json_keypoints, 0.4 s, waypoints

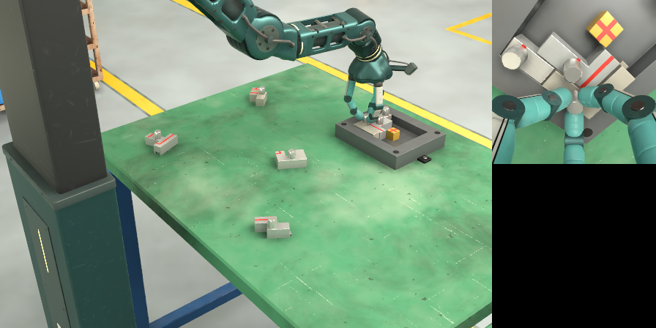R 626 -30 57, -3 -5 -100, -98 -20 4, 9, tips 0 -12 152, 11 7 152, -12 7 151. Base. Camera -443 -998 806, 50 69 -53, 80 -60 -2
{"arm": {"points": [630.5, -24.3, 176.7, 640.8, -27.0, 56.3, 612.1, -33.0, 57.6], "thumb": [0.0, -11.5, 151.9], "index": [11.4, 6.6, 151.9], "middle": [-12.4, 7.1, 151.4]}, "base": [0.0, 0.0, 0.000]}

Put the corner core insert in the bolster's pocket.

{"arm": {"points": [629.9, -23.9, 173.1, 645.6, -25.6, 52.4, 606.0, -33.8, 54.2], "thumb": [0.0, 12.1, 137.3], "index": [-20.6, -10.4, 125.1], "middle": [18.5, -9.8, 126.5]}, "base": [-0.1, 0.0, 0.000]}
